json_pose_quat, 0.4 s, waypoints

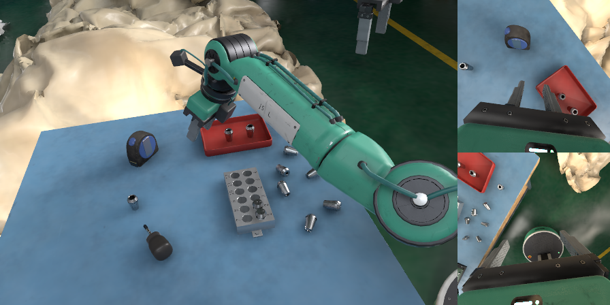R 603 27 219, 0 0 -100, 0 -100 0, 110. L 845 334 87, 47 1 -88, 0 -100 -1, 40. Camera 388 816 545, 49 -61 -62, -82 -57 -7
{"right": {"position": [0.603, 0.027, 0.219], "rotation": [0.001, 1.000, 0.000, -0.001], "gripper": 0.110}, "left": {"position": [0.845, 0.334, 0.087], "rotation": [0.003, -0.971, 0.001, -0.240], "gripper": 0.040}}

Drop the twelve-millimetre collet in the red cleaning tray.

{"left": {"position": [0.866, 0.491, 0.091], "rotation": [0.004, -0.958, 0.003, -0.287]}}
